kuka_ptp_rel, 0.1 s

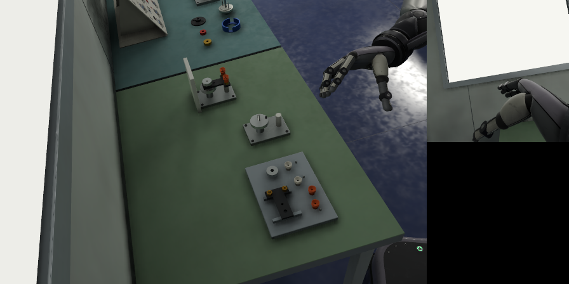R joints 138 56 73 135 34 25 -30, 402 69 372, 12 94 -32, 92 2 40, 81, tips 13 -10 103, 18 89 104, 3 90 105, -11 90 102. Torso joints 670. Base. Camera 491 558 817, 22 -63 -74, -97 -17 -15

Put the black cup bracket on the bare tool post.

PTP_REL {A1 -0.06, A2 -0.06, A3 0.00, A4 -0.06, A5 -0.04, A6 -0.01, A7 0.01}
SET_base({forward 0.7, left -22.0, turn_left 0.63})
